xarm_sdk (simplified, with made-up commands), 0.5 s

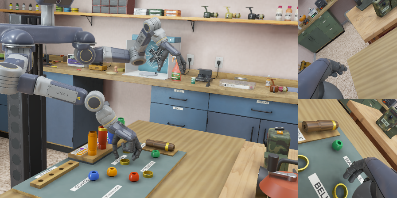R 610 -188 43, 0 1 -100, 87 50 0, 46, tips 15 16 124, 24 77 125, 6 77 126, -10 40 66, -22 39 60. L 560 275 315, -1 0 -100, -99 -17 1, 96, tips 15 12 123, 21 -106 124, 4 -106 125, -13 -107 122, -28 -104 102. Base. Camera 1200 -1142 511, -46 86 -22, 88 48 6
right.set_servo_cartesian([610.4, -188.0, 43.1, 179.7, -0.3, 120.0])
right.set_gripper_position(408)
right.move_thumb(14.9, 16.2, 124.4)
right.move_index(23.7, 77.4, 125.3)
right.move_middle(6.0, 77.3, 125.7)
right.move_ring(-9.8, 40.0, 66.0)
right.move_little(-21.7, 39.2, 60.0)
left.set_servo_cartesian([559.5, 275.4, 315.2, 179.6, -0.1, -80.1])
left.set_gripper_position(850)
left.move_thumb(15.1, 12.0, 123.1)
left.move_index(21.1, -105.7, 124.2)
left.move_middle(4.0, -106.2, 125.3)
left.move_ring(-12.5, -106.9, 121.5)
left.move_little(-28.1, -104.4, 102.2)
base.move(0.0, 0.0, 0.0)

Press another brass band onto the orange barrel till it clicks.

right.set_servo_cartesian([610.1, -188.9, 27.6, 179.7, -0.2, 120.0])
right.set_gripper_position(306)
right.move_thumb(14.9, 22.2, 124.4)
right.move_index(23.7, 72.4, 125.3)
right.move_middle(6.0, 71.3, 125.7)
right.move_ring(-9.9, 40.5, 65.9)
right.move_little(-21.5, 39.2, 60.1)
left.set_servo_cartesian([559.7, 275.3, 315.2, 179.6, -0.1, -80.1])
base.move(-0.1, 0.0, 0.0)
